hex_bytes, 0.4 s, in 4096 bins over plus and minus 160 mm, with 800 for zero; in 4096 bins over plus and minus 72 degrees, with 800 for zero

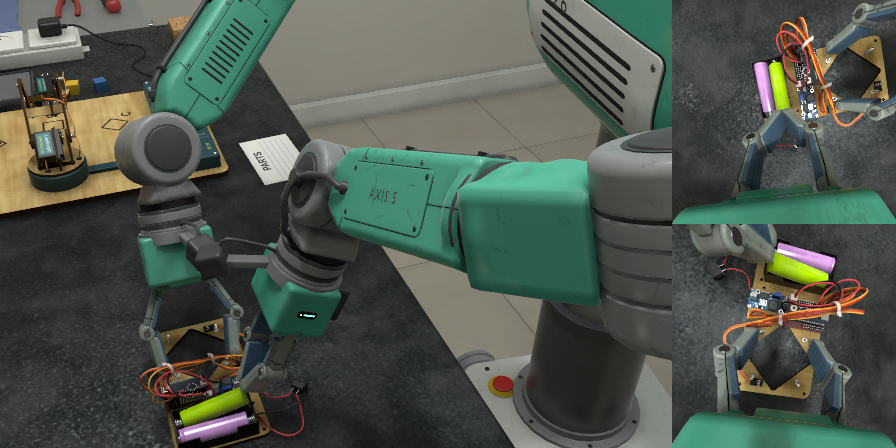R -147 595 585, 16 87 -47, -94 -1 -34, 65. L -83 564 524, -40 91 -14, -34 0 94, 0. Base. Camera 1371, 0 59 81, 100 0 0

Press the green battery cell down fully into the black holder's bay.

80080080080080080075A8147FA864800800800FFF800800800
